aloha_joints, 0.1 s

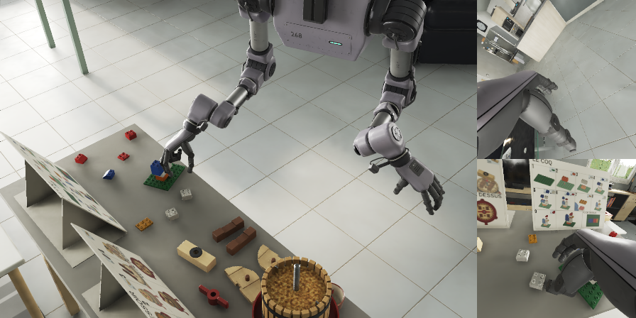R joints -23 8 115 -13 -52 69, 388 -332 87, 34 28 -90, 64 -76 1, 47, tips 15 16 124, 23 78 125, 5 78 125, -11 40 66, -27 38 60. L joints -30 -1 125 -41 -94 69, 203 379 111, -18 7 -98, -23 -97 -3, 96, tips 15 12 123, 26 -105 124, 5 -106 125, -16 -106 122, -40 -102 103. Torso joints 496. Base. Camera 1364 515 1212, -64 -41 -65, -50 87 -5
[-0.526, -0.021, 2.183, -0.718, -1.634, 1.204, 1.00, 0.015, 0.012, 0.123, 0.026, -0.105, 0.124, 0.005, -0.106, 0.125, -0.016, -0.106, 0.122, -0.040, -0.102, 0.103, -0.408, 0.140, 2.012, -0.234, -0.900, 1.205, 0.49, 0.015, 0.016, 0.124, 0.023, 0.078, 0.125, 0.005, 0.078, 0.125, -0.011, 0.040, 0.066, -0.027, 0.038, 0.060, 0.496, 0.000, 0.000, 0.000]

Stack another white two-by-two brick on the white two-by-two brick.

[-0.526, -0.022, 2.182, -0.719, -1.632, 1.204, 1.00, 0.015, 0.012, 0.123, 0.026, -0.105, 0.124, 0.005, -0.106, 0.125, -0.016, -0.106, 0.122, -0.040, -0.102, 0.103, -0.438, 0.184, 1.951, -0.130, -0.734, 1.180, 0.49, 0.015, 0.016, 0.124, 0.023, 0.078, 0.125, 0.005, 0.078, 0.125, -0.011, 0.040, 0.066, -0.027, 0.038, 0.060, 0.496, 0.000, 0.000, 0.000]
